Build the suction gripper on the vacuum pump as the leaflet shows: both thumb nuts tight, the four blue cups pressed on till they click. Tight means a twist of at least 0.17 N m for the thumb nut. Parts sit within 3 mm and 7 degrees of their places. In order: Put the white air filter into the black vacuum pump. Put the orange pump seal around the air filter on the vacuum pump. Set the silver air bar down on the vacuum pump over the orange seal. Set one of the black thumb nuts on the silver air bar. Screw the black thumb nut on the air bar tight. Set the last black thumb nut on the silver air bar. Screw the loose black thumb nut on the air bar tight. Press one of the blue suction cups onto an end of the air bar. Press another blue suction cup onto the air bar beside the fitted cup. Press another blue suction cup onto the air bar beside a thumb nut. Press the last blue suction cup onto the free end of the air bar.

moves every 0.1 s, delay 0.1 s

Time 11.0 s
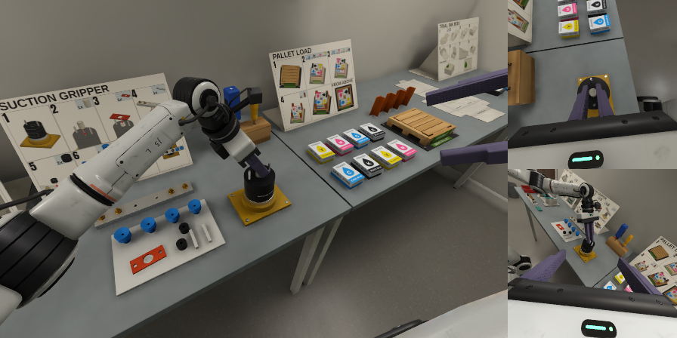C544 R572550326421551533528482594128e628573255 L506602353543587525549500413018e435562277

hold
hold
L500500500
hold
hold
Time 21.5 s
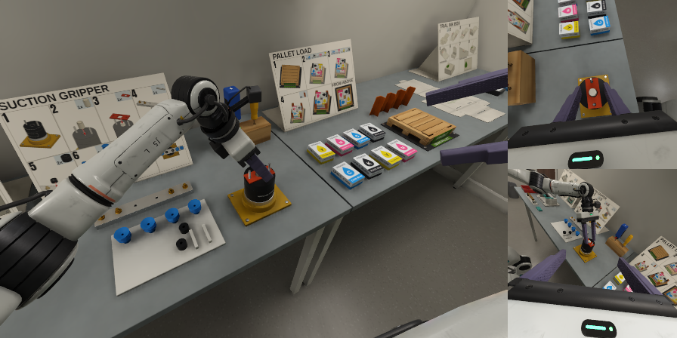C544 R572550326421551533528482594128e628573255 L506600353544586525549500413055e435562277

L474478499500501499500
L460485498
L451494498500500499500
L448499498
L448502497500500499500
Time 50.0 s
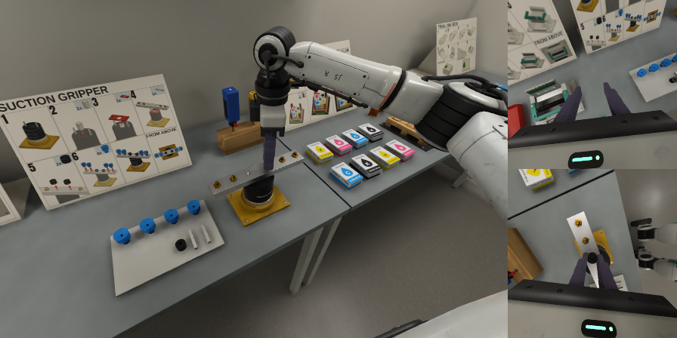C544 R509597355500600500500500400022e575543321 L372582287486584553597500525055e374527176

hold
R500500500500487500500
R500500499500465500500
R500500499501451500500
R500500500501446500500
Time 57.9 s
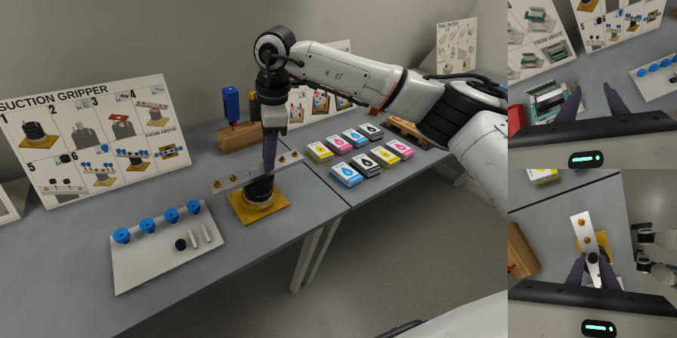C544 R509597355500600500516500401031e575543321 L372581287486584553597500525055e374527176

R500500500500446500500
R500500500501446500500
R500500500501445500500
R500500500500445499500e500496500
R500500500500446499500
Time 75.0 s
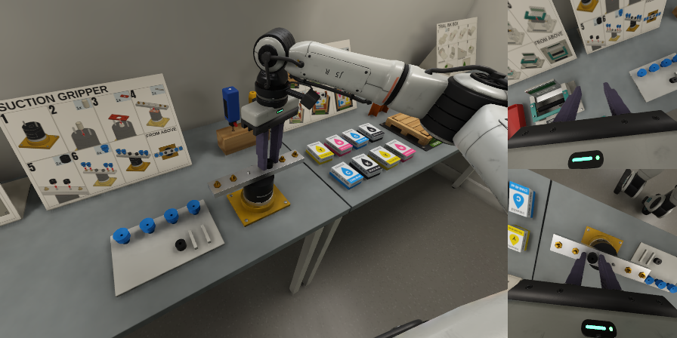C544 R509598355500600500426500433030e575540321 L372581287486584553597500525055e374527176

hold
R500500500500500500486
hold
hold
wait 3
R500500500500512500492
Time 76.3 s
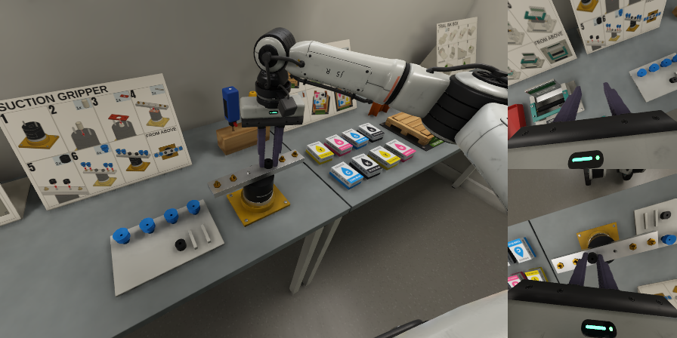C544 R509598355500600500400500500022e576540321 L372581286486584553597500525055e374527176

R499500500500552501500
R499500500500552501500
R498500500500553501500
R498500500500553501500
R498500500500552501500
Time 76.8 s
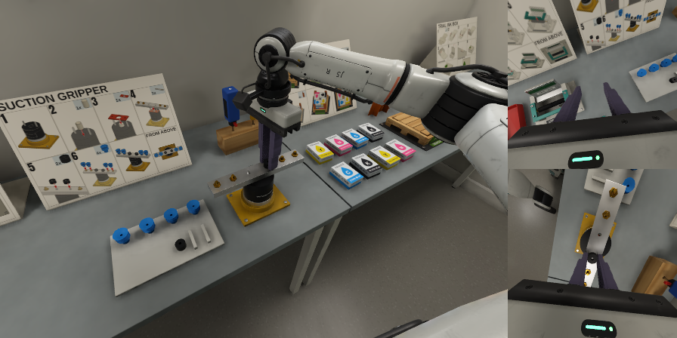C544 R510598355500600500447500585022e576540321 L372581287486584553597500525055e374527176

R498500500500552501500
R498500501500552501500
R498500501500552501500
R498500501500552501500
R498500501500552501500
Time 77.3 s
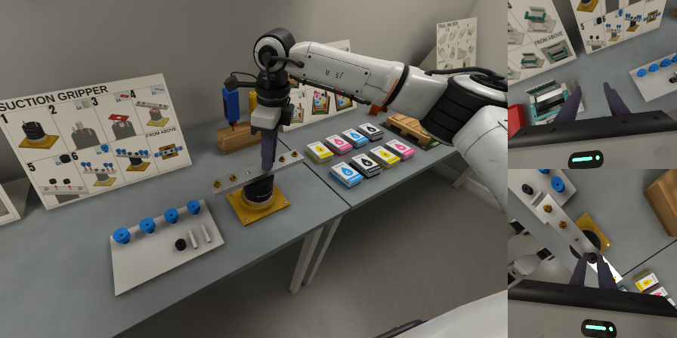C544 R510598355501600500542500591022e575541321 L372581287486584553597500525055e374527176

R498500501501553501500
R499500502501553501500
R499500502501552501500
R499501502501552501500
R499501502501553501500
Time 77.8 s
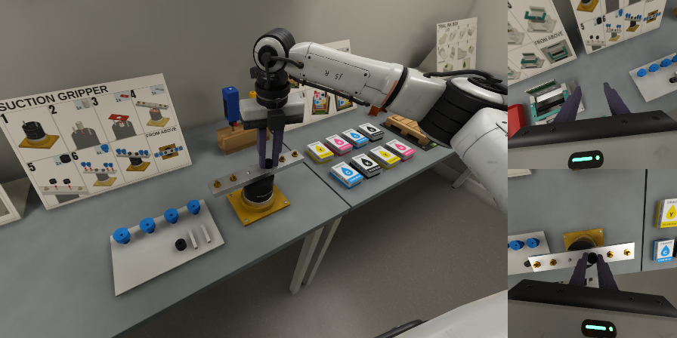C544 R510598355501600500599499513022e575542321 L372581287486584553597500525055e374527176

R499501502501553501500
R499501502501549501500e501499500
R500500502501544501500
R500500502501538501500
R500500502501532501500
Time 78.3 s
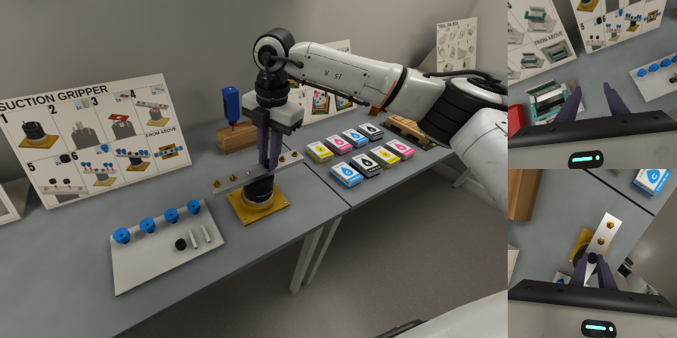C544 R509598355500600499571499429022e575542321 L372581287486584553597500525055e374527176

R500500502501525501500
R500500502501519500500
R500500501501513500500
hold
hold
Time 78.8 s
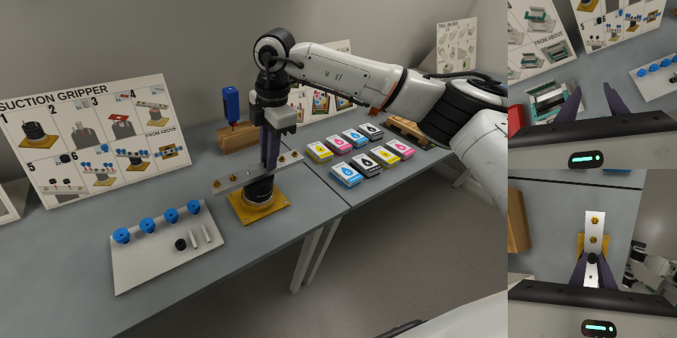C544 R509598355500600500542500409023e575542321 L372581287486584553597500525055e374527176

R499500501
hold
hold
R499500501500501500515
hold
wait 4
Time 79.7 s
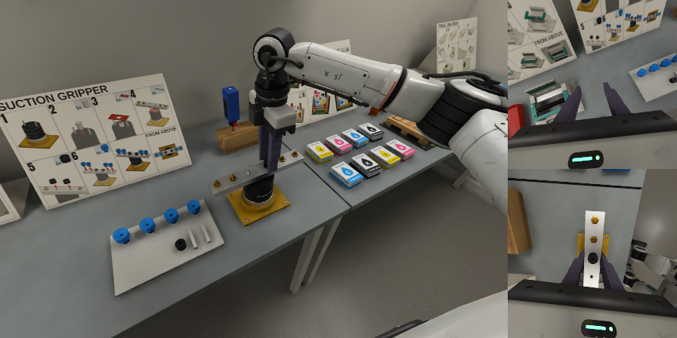C544 R509598355500600500541500409038e575542321 L372581287486584553597500525055e374527176

R501500500
hold
hold
hold
R500492500
R500484499500499500500
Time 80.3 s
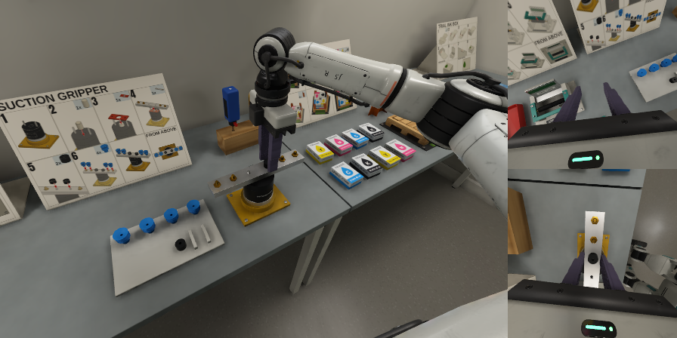C544 R509598355500600500541500409038e575542321 L372581287486584553597500525055e374527176

R497480494500492500500
R494480488500483500500
R491485481500477500500
R488493475500473500500
R487497473500471500500
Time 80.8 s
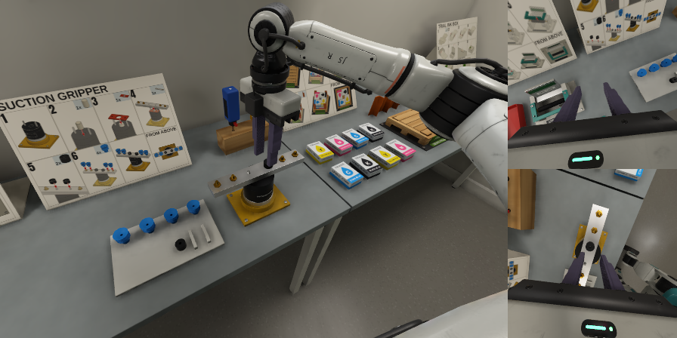C544 R506588349500600501565500424038e574538321 L372581287486584553597500525055e374527176

R487499472500471500500e498489500
R487500473500471500500e498488500
R487500473499471500500
R485503474499471500500
R483505476500471500500
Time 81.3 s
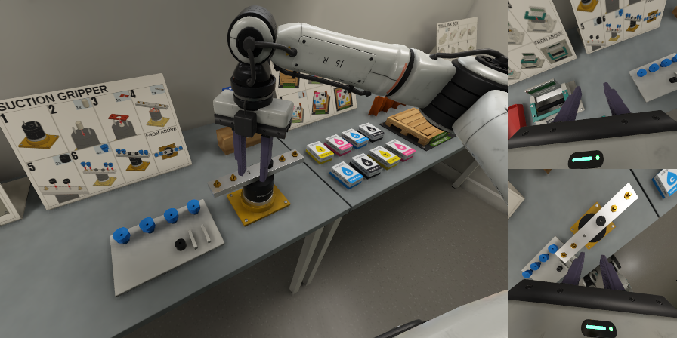C544 R499588334500600501596500471038e572535321 L372581287486584553597500525055e374527176

R481507478500471500500
R480509480499471500500
R478511482499471500500
R477512485500471500500
R476514488500472500500
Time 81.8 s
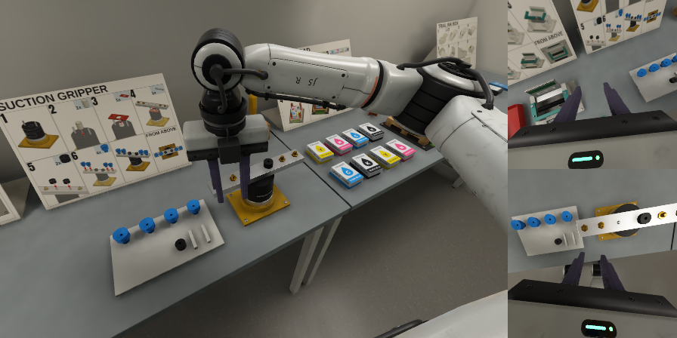C544 R488593323500600500596500527038e563537322 L372581286486584553597500525055e374527176

R476515491500472500500
R476516493500471501500
R476516495500471501500
R476517496500471500500
R475517496501471500500
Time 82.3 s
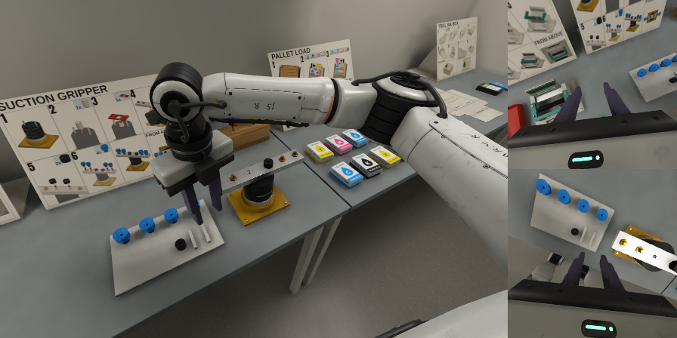C544 R475601318500600500568500574038e551541322 L372581286486584553597500525055e374527176

R475517496501471501500
R476517495500471501500
R477519496500471500500
R478519497501471500500
R481519497500473501500
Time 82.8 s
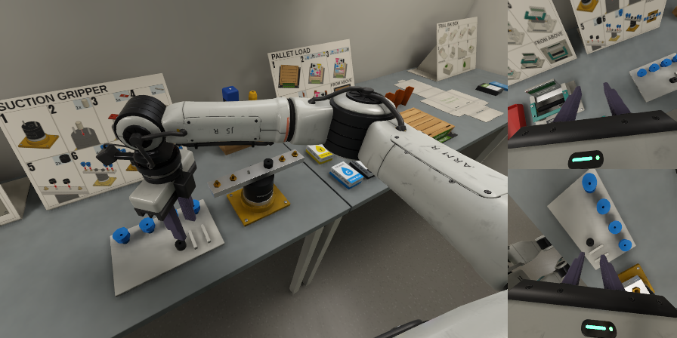C544 R461612316501600500518500598038e537545319 L372581286486584553597500525055e374527176

R485519497500476501500
R492518499501485501500
R498515499500494500500
R500509500
hold
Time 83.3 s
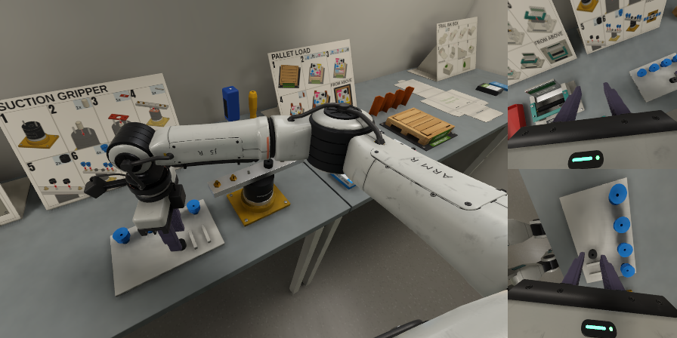C544 R456621315500600500488501599038e531550316 L372581287486584553597500525055e374527176

hold
hold
hold
R500505500
R500511500501500501500
R499513500
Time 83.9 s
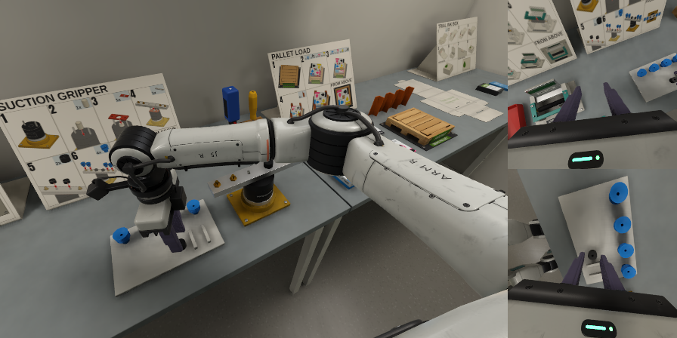C544 R456623315500600500488500599038e531550316 L372581287486584553597500525055e374527176

R500511501
R500508501
R500507500
hold
hold
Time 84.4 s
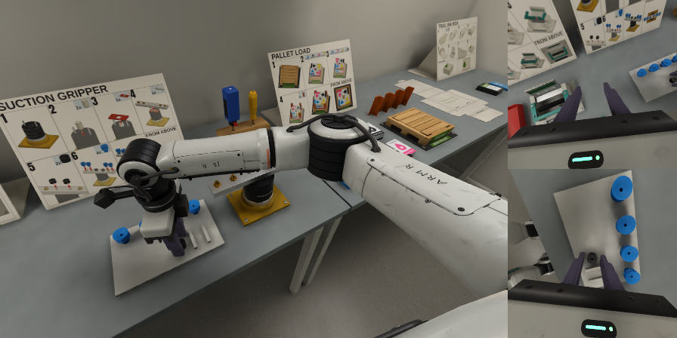C544 R456628315499600500488499599038e531553316 L372581287486584553597500525055e374527176

hold
R500500500
hold
hold
R500500500500500500462
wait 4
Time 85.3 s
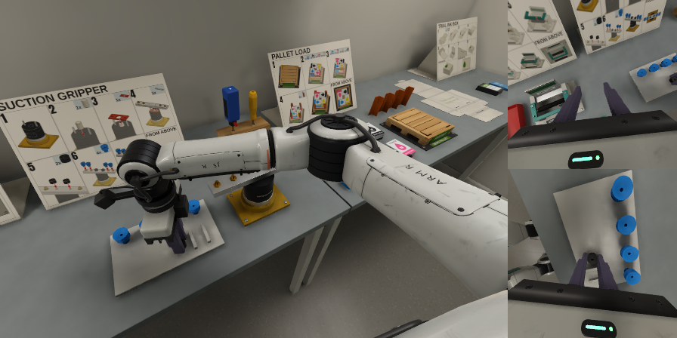C544 R456628315499600501488499599022e531553316 L372581287486584553597500525055e374527176

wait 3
R500491500
R500480501500498500500
R503468503500488500500
R508460506500478499500
R514457511500473499500
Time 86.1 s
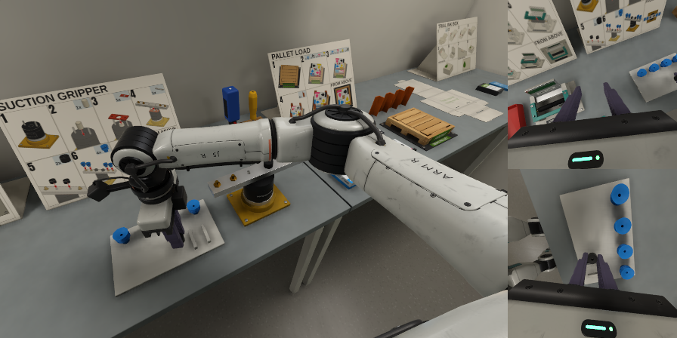C544 R456620315499600501480499598022e532549317 L372581287486584553597500525055e374527176

R519458515499472500500
R523462519499472500500
R526465521500471499500
R528468522500471499500
R529471524500471499500
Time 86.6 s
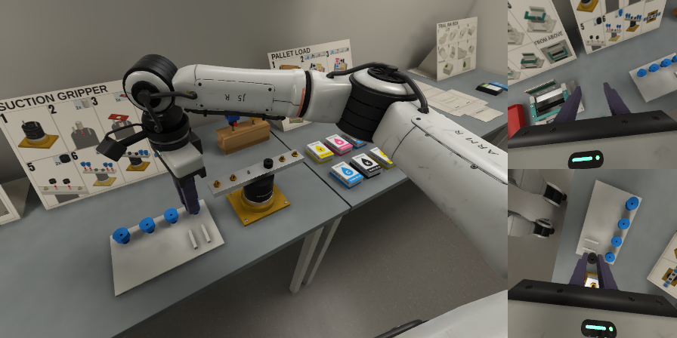C544 R467598324499600500433499574022e543537321 L372581287486584553597500525055e374527176

R532476526500471500500
R535482528500472499500
R537490529500472499500
R537498529500472499500
R533507527500473500500
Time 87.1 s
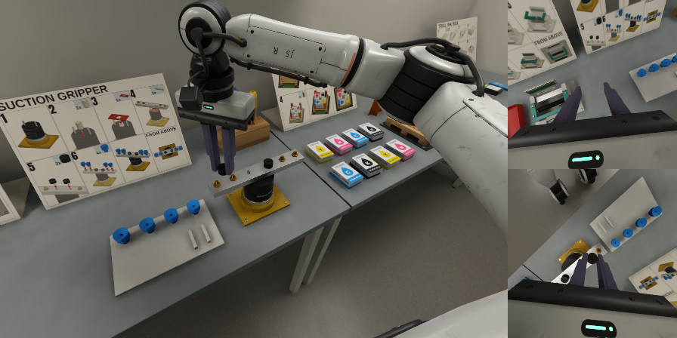C544 R486586339499600499404499528022e558533322 L372581287486584553597500525055e374527176

R526514521500477500500
R515517512501487499500
R504516504501496499500
R499509500
R499503499
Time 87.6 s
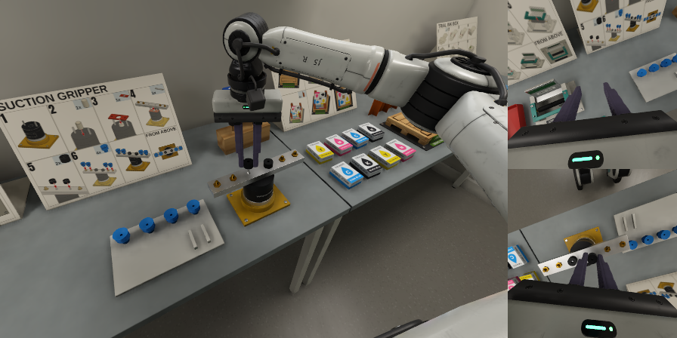C544 R497593348500600499400500496022e566536322 L372581287486584553597500525055e374527176

R500500500
hold
hold
hold
R500500499
R500502498
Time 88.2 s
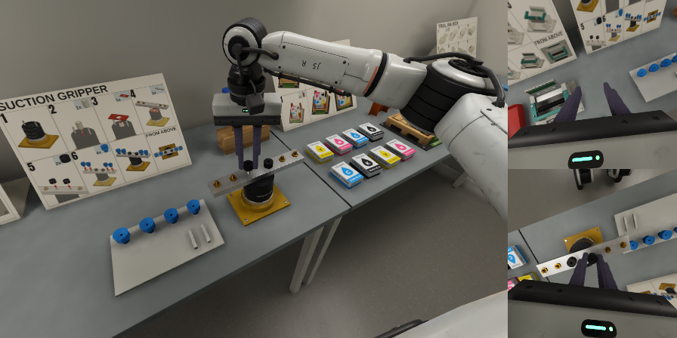C544 R497593348500600499400500496022e566537322 L372581287486584553597500525055e374527176

R500503498
R500504500
R501504500
R501504500
R500504500
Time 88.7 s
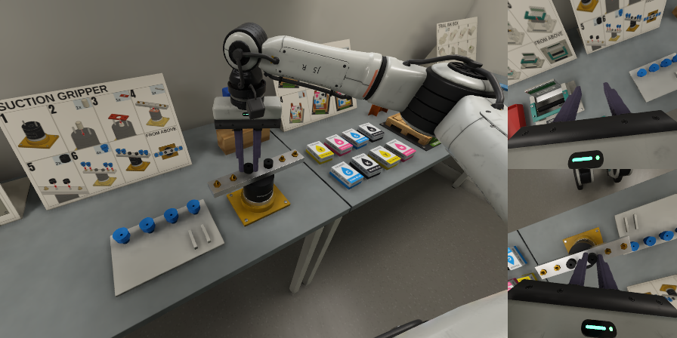C544 R497595348500600499400500496022e567537322 L372581287486584553597500525055e374527176

R500505500
hold
hold
hold
R501501499500521500500
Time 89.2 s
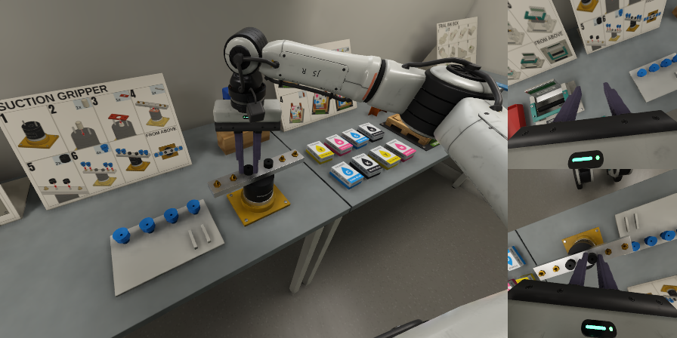C544 R497597348500600499400500496022e567538322 L372581286486584553597500525055e374527176

R500501499500542500500
R501501499499550500500
R501500499499551500500
R501500499499551500500
R501500499499551500500
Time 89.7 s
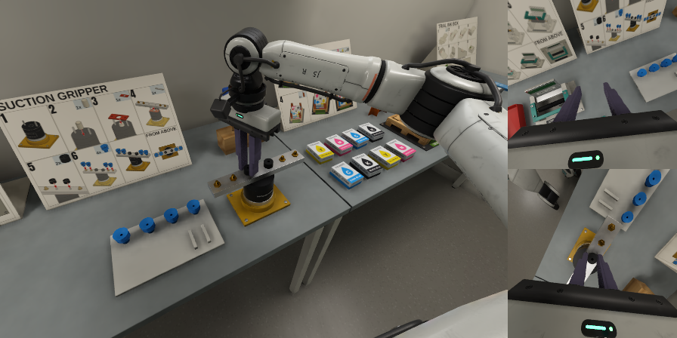C544 R497597348499600500427500568022e567538322 L372581286486584553597500525055e374527176

R501500499499551499500
R500500498499551499500
R500500498499550500500
R500500498499550500500
R500500498499551500500
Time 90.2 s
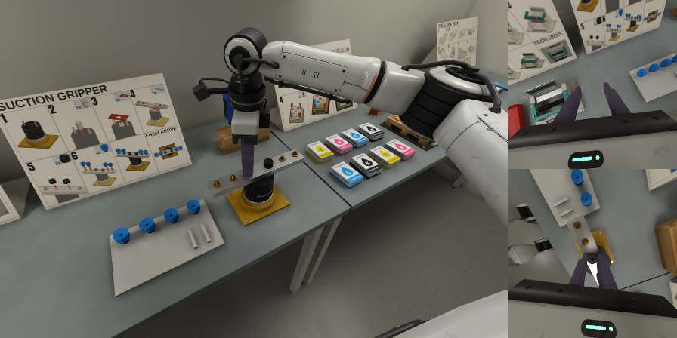C544 R497597348500600500514500599022e567539322 L372581286486584553597500525055e374527176

R500500498499551500500e500498501
R500500498498551500500
R500500498498551500500
R499500498499550500500
R499500498499550500500
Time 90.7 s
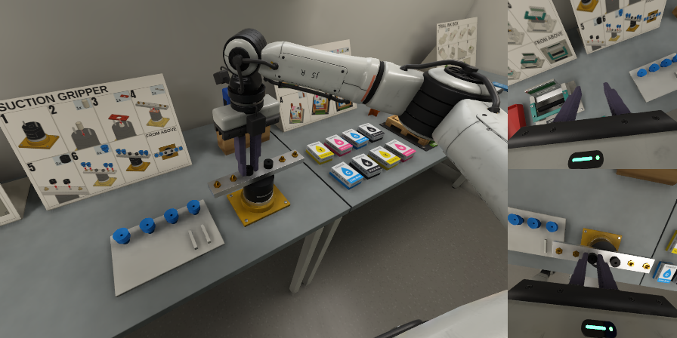C544 R497597348500600500590500544022e567539322 L372581286486584553597500525055e374527176

R499500498499551500500
R499500498499551500500
R499500498499550501500
R499500498499551500500
R499500499499551500500
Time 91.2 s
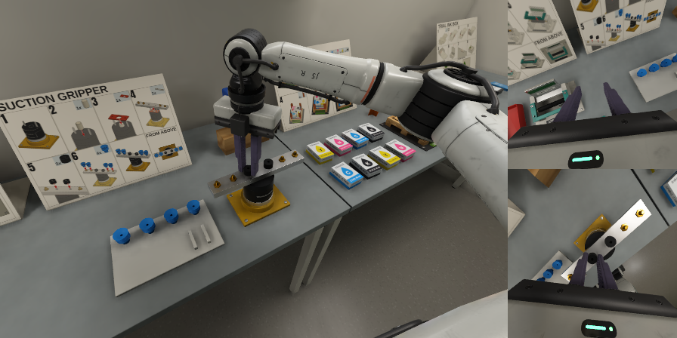C544 R497597348500600500588500452022e567539322 L372581286486584553597500525055e374527176

R499500499499550500500
R499500499499550500500e500497501
R499500499499547500500
R499500499499529500500
R499500499499510501500
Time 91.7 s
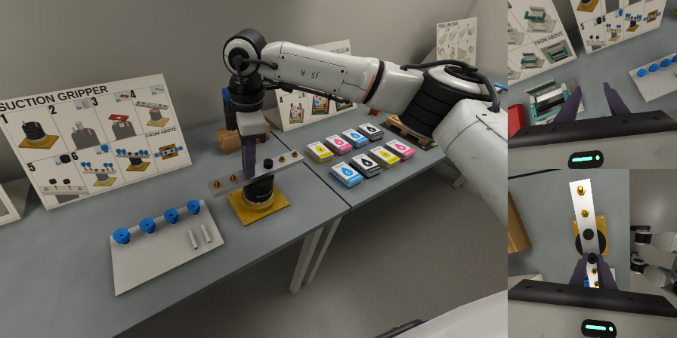C544 R497597348500600500516500401022e567539322 L372581286486584553597500525055e374527176

hold
hold
R499500499499499500510
R499500499499499500509
hold
hold
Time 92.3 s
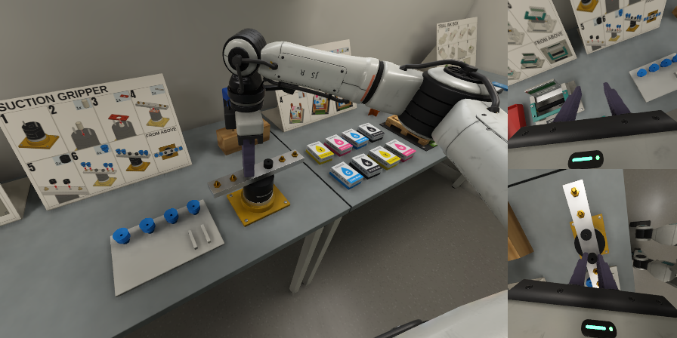C544 R497597348500600500513500401022e567539322 L372581287486584553597500525055e374527176

hold
hold
R501500501500496500500
R501500500500477501500
R500500500500457501500
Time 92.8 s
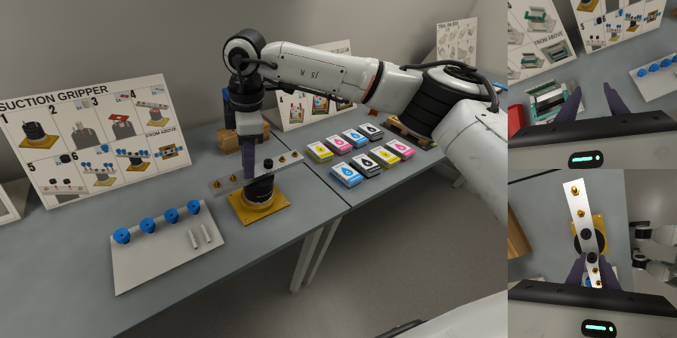C544 R497597348500600499516499401031e567539322 L372581287486584553597500525055e374527176

R500500500501447500500
R500500500501445500500
R500499500500446500500
R500499500500446500500
R500500500500445501500
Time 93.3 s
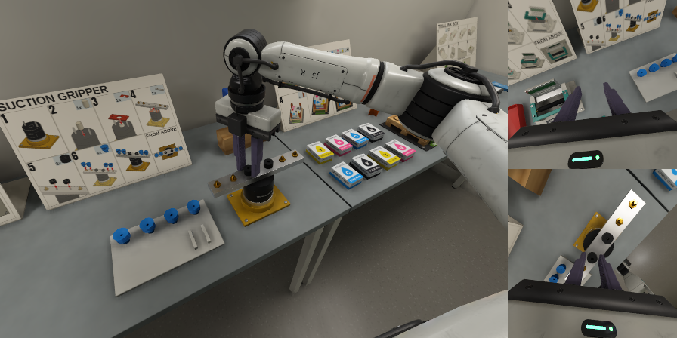C544 R497597348500600499589500455031e567539322 L372581287486584553597500525055e374527176

R500500500500445501500
R500500501501446501500
R500500501501446500500
R500500500500446500500
R499500499500446500500
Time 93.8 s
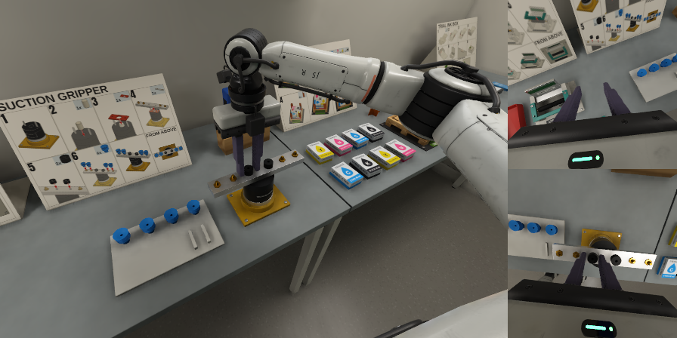C544 R497597348500600499584501555031e567539322 L372581287486584553597500525055e374527176

R499500499500445501500
R500500500500445501500
R501500501500446500500
R500500500501446500500
R500500500501445501500
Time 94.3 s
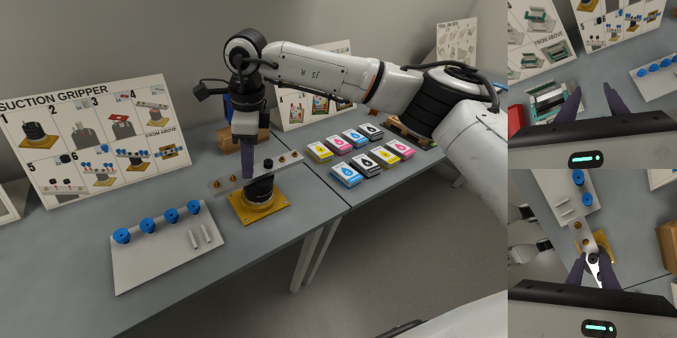C544 R497597348500600499494501600031e567539322 L372581287486584553597500525055e374527176

R500500500500445500500
R500500500500446500500
R500500500500446500500
R500500500500446500500
R499500500500446500500
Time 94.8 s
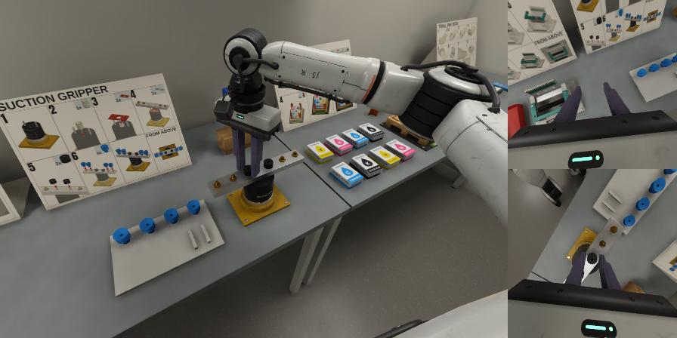C544 R497597348500600499411500545031e567539322 L372581287486584553597500525055e374527176

R500500500500445500500
R500500500500445500500
R500500500501446501500
R500500500501450501500
R501500500500469500500
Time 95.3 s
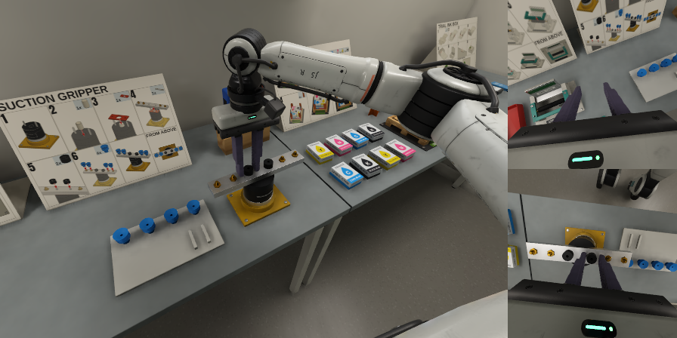C544 R497597348499600499416499445031e567539322 L372581287486584553597500525055e374527176

R500500500500489499500
hold
hold
R500500500500500500485
hold
hold
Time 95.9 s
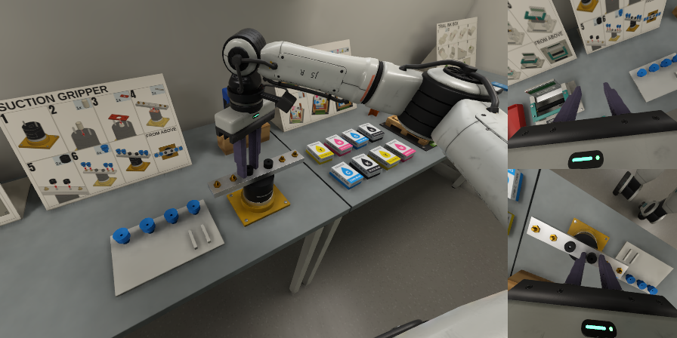C544 R497597348500600499435500424031e566539322 L372581287486584553597500525055e374527176

hold
hold
hold
R499500499500504501500
R499500499499524501492
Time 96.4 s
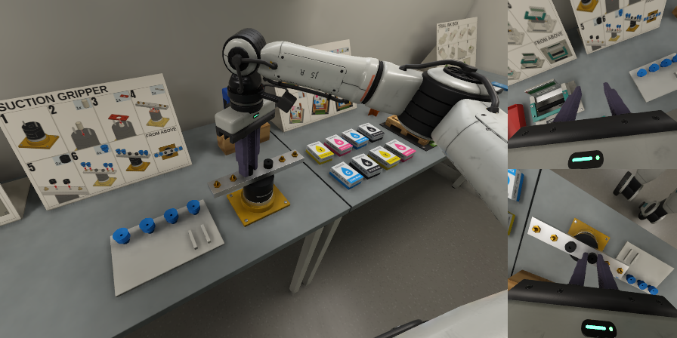C544 R497597348500600500434500425022e566539322 L372581286486584553597500525055e374527176

R499500499499544500500
R499500499499552500500
R499500499499554500500e501498501
R499500499499555500500
R499500499500555500500
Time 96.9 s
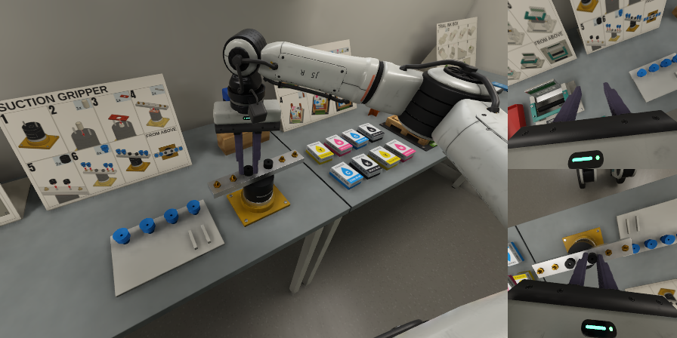C544 R497597348500600499400500501022e567539322 L372582287486584553597500525055e374527176

R499500499500554500500
R499500499499554500500
R499500499499555500500
R499500499499555500500
R499500499499554500500
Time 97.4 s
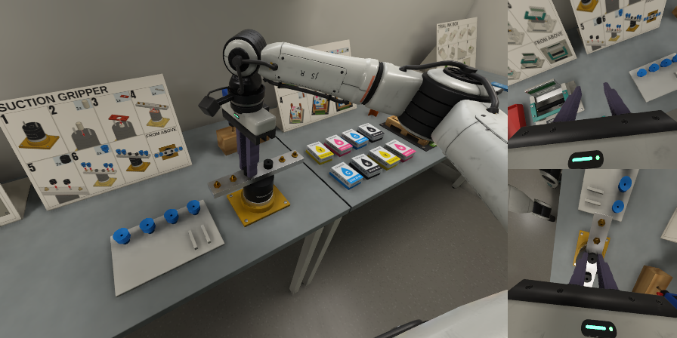C544 R497597348500600500451500587022e567539322 L372582286486584553597500525055e374527176

R499500499499554500500 L500500500
R499500499499554500500
R499500499499555500500
R499500499499555500500e502498500
R499500499500554500500
